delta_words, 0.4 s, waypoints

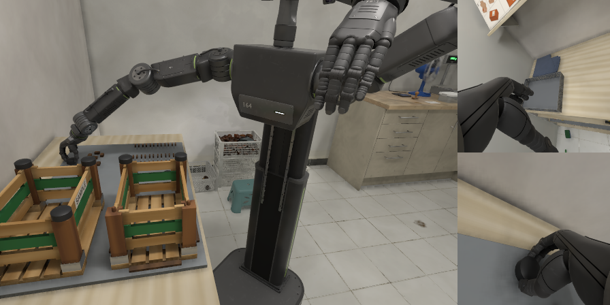R -634 540 993, 0 100 0, -96 0 29, 33, tips 13 16 104, 20 61 105, 6 62 105, -8 33 49, -18 34 44. L 146 70 346, 0 100 0, 59 0 81, 81, tips 13 10 103, 18 -89 104, 3 -90 105, -11 -90 102, -24 -88 86. Base. Camera 570, 3 42 91, 100 -7 0

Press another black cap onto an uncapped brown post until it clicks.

R right 11 up 55 near 24 close 15t501514497i499493499m500492498r500500500l500500500 L right 1 tipaway 0
